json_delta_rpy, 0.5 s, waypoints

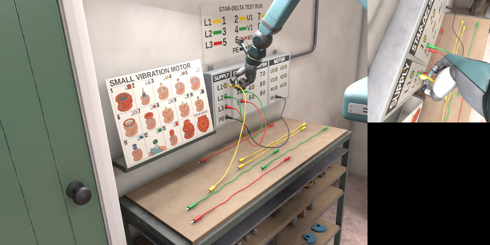R 637 48 1169, 56 57 -60, 0 -73 -69, 0, tips 18 36 106, 18 57 108, 6 45 62. Camera -183 1025 1472, 72 -61 -33, -66 -74 -9

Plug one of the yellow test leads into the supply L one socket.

{"arm": {"position": {"x": 10.5, "y": -0.8, "z": 2.5}, "rotation": {"roll": -3.5, "pitch": 6.5, "yaw": 7.1}, "thumb": {"thumb_x": 0.2, "thumb_y": 5.4, "thumb_z": -2.2}, "index": {"index_x": 1.1, "index_y": -6.1, "index_z": -4.0}, "middle": {"middle_x": 0.0, "middle_y": 0.0, "middle_z": 0.1}}}
